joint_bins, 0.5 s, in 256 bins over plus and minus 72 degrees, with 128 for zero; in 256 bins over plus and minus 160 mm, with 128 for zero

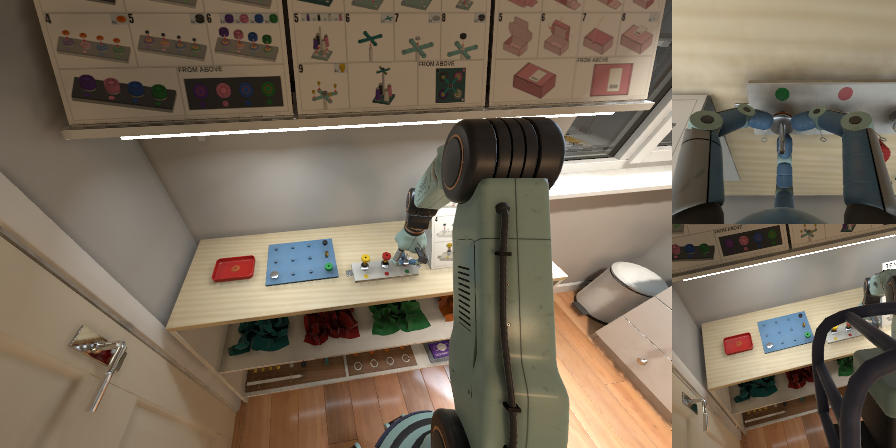R joints 30 32 103 5 39 -77, 417 -254 31, 0 0 -100, 74 68 0, 22, tips 0 -21 132, 15 9 132, -15 10 133. Torso joints 288. Base. Head -25 42. Camera 48 175 666, 67 -31 -67, -42 -91 0

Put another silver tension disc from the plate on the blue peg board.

128 121 127 127 136 129 12 128 128 128 128 128 128 128 127 128 128 128 128 128 128 128
